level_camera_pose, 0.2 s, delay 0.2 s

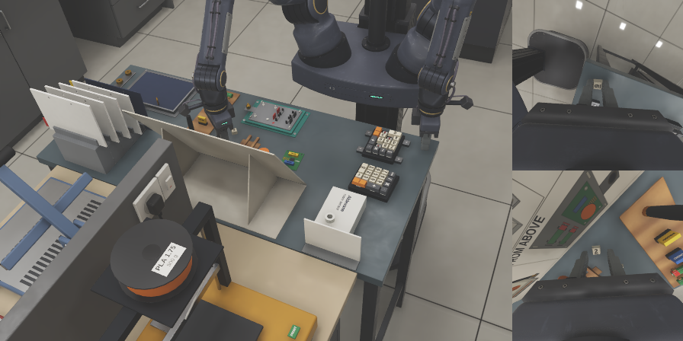R -211 1070 1132, 0 100 0, -40 0 92, 36. L 354 1092 1079, 0 100 0, -20 0 -98, 17. Camera 1106, -8 73 68, 99 11 0
R447767533500600500460500592036 L589773520500600500480500402017

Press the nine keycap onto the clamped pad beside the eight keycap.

L589769519500600500480500402010
